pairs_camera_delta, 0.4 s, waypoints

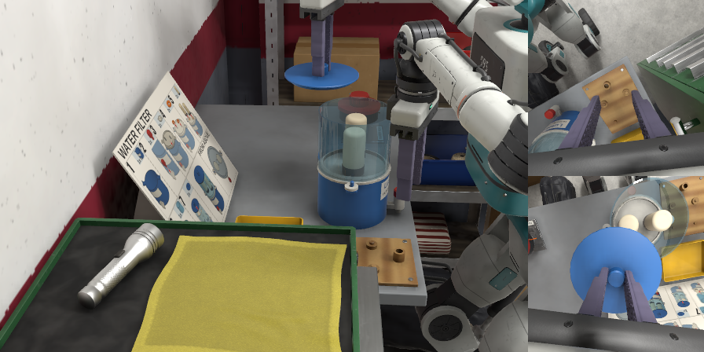R 121 -228 1366, 2 88 47, -43 44 -79, 27. L 254 15 1142, 3 88 48, -45 44 -78, 53. Base. Camera 1535, -3 -88 -47

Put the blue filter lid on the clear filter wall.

R: position x=+53 y=+43 z=-58 rotation rx=-0.5 ry=-8.9 rz=-5.2 grip=-6 | L: position x=+0 y=-1 z=+0 rotation rx=+0.0 ry=+0.0 rz=+0.0 | base forward=+0 left=+0 turn_left=+0.0
